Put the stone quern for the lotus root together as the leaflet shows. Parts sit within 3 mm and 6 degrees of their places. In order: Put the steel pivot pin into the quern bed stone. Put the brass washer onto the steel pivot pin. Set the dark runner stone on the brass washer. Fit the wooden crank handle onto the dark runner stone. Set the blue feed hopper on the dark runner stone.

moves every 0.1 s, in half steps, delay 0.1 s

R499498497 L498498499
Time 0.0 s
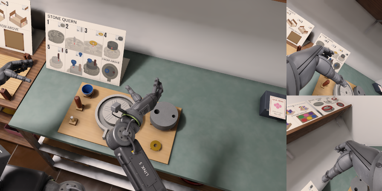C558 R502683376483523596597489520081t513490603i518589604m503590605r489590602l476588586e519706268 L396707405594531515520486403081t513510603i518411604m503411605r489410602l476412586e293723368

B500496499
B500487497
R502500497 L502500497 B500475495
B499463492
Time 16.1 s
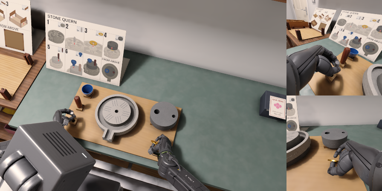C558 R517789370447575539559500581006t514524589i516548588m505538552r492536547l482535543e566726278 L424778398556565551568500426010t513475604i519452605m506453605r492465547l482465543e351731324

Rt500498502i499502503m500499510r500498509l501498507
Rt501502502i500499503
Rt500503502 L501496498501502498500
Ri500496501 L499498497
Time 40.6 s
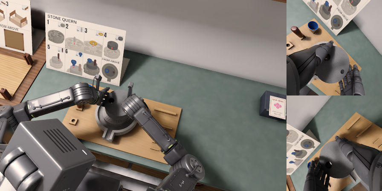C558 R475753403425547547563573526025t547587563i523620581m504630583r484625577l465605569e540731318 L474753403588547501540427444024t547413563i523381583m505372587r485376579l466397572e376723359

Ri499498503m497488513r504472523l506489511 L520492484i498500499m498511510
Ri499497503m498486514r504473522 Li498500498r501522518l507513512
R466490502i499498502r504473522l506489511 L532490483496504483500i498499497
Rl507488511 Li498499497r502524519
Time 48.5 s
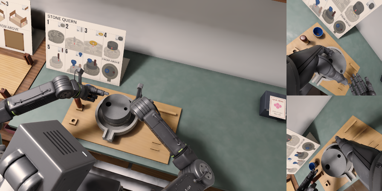C558 R485748399424543548560575527025t547587563i522620581m503629586r485622582l466603572e548729313 L462747406592539496531422445081t515510604i520411604m505411605r491466556l481468551e364718356

R513506487513492487500 L469504497515496510500t498488501i500513501m500511500
R518510478518488478500 L447508497526494514500t499489500i500512500m500511500
R524514473524484473500 L431512497533492519500t500490500i500511500m500511500
R528516470529482469500 L421518498537492523500t500501500i501500500m500501500
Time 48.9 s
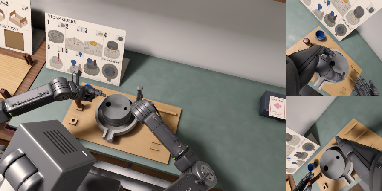C558 R487749398425545548563570533025t547587563i522620581m503629586r485622582l466603572e550729311 L458748406590543501535428440061t512497605i520424605m505422605r491466556l482467550e361717354

R529516469530480467500 L417520497539490525500t500494500i500504500m500504500r500500499
R530518467531480465500e534492458 L417526497541490526500t500499500i500502500
R530518467531480465500 L416532499541490526500i500504500m500505500
R530518467531480465500 L416540499541490526500i500500499m500501500e459492456
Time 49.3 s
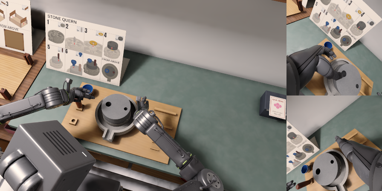C558 R491752393428551548570551550025t547587563i523620581m504629586r485622582l466603572e555728304 L445752407584552515546447429050t512491605i520429605m505428606r491466555l482467550e353715347

R530518467530480467500 L414550498541490526500t500494499i500503500m500503499e464496456
R529518469530480467500 L415564496542492524500t500500499i500502500m500503500r500500501
R529518469529482466500 L418576495542492524500t500499500m500502500
R528516470527482468500 L424580497537492523500
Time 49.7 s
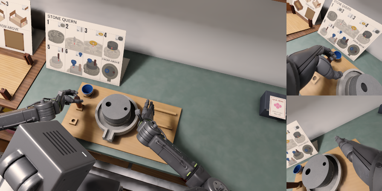C558 R496755389433556549571528565025t547587563i523620581m504629586r485622582l466603572e560727296 L430760408575558532556471422044t513488604i520432605m505431605r491466555l482467550e346714340

R525516471525484471500 L431578497534492521500e500544448
R519514477521486478500 L446566496527494517500e507548448
R516510482515490484500 L458552495520494513500e509546451
R509506489509494489500 L474532496e509532468
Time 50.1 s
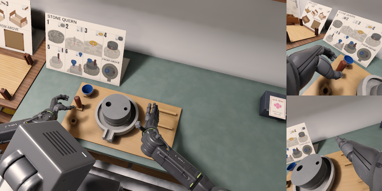C558 R501758384439560552567504574025t547587563i523620581m504629586r485622582l466603572e564726288 L418773408566558547561495421045t513489605i520432605m505432605r491466556l482467550e345721330

R504502493 L486516496507496504500
hold
hold
hold
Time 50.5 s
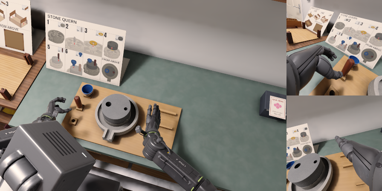C558 R502758383440560552565500576025t547587563i523620581m504629586r485622582l466603572e564726287 L415776408564558551562500422045t513489605i520432605m505432605r491466556l482467550e346724328

hold
hold
L515510510e519524500
L529524521e536544499
L540534530500502500500e549552505
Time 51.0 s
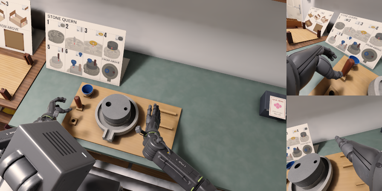C558 R502758383440560552565500576025t547587563i523620581m504629586r485622582l466603572e564726287 L416777409563558551563500422045t513489605i520432605m505432605r491466556l482467550e346724327

L542534531
L535530527
L529524521t500498500i500503500m500503500
L523520517t500496500i500505500m500505500
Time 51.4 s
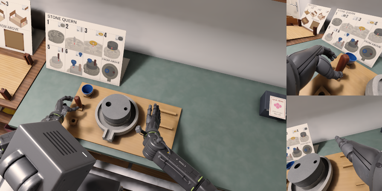C558 R502758383440560552565500576025t547587563i523620581m504629586r485622582l466603572e564726287 L423783414564558550562500421044t513489605i520433605m505433605r491466556l482467550e356733329

L519516515t500496500i500505500m500505500
L515512510t500496500i500505500m500505500
Lt500495500i500505500m500505500
Li500505500m500505500
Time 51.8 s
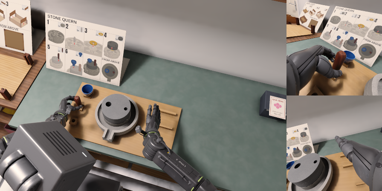C558 R502758383440560552565500576025t547587563i523620581m504629586r485622582l466603572e564726287 L426786416564558550562500421032t513484605i520439605m505439605r491466556l482467550e359736330

Lt500495500i500505500m500505500
L499498497t500495500i500505500m500505500
Lt500494500i500505500m500505500
Lt500499500i500505500m500501500
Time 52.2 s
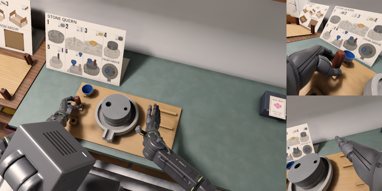C558 R502758383440560552565500576025t547587563i523620581m504629586r485622582l466603572e564726287 L426786416564558550562500422023t513480605i520445606m505444606r491466556l482467550e359736330

Lt500495499i500501500m500502499r500500499
Lt501490497i499503499m500504498r500500498l500500499
Lt501485496i499504498m500506497r500500497l501500498
Li499506498
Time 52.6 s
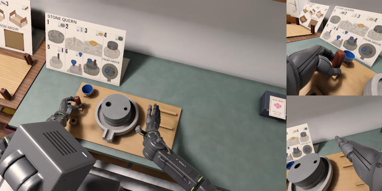C558 R502758383440560552565500576025t547587563i523620581m504629586r485622582l466603572e564726287 L426786416564558550562500422021t513478605i520445606m505444605r491466554l482467549e359736330

Lt501488497m500507498r500500498l501500498
Lr500500498l501500498
Lr500500498
L498488499r500500498l500500498
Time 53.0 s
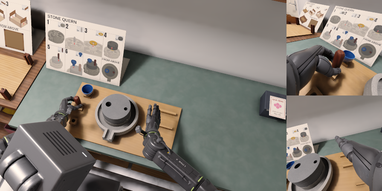C558 R502758383440560552565500576025t547587563i523620581m504629586r485622582l466603572e564726287 L426786416564558550562500422021t513478605i520445605m506445605r492466552l483467547e359736330

L498468499
L501448498r500500498l500500498
L507434497500502500500
L519420493500508500500e474466522
